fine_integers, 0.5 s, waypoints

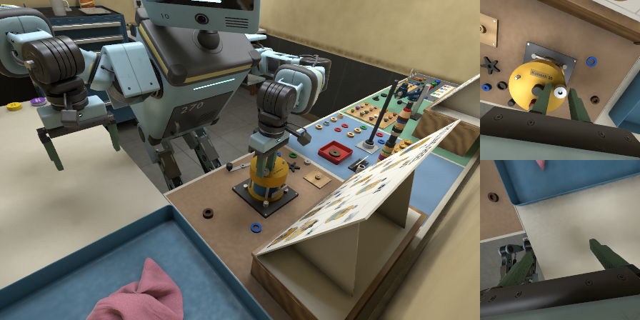R 295 -439 211, 0 0 -100, 0 -100 0, 110. L 513 -76 128, 0 0 -100, 10 -100 0, 33. Base. Camera 862 -513 577, -57 55 -61, 66 75 6
29466,-43906,21077,-31414,9,-15,11000,51254,-7572,12835,31354,1564,-46,3323,0,0,0

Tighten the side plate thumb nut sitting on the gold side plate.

29464,-43911,21072,-31413,11,-13,11000,51260,-7576,12835,26017,17700,-89,3323,2,17,1
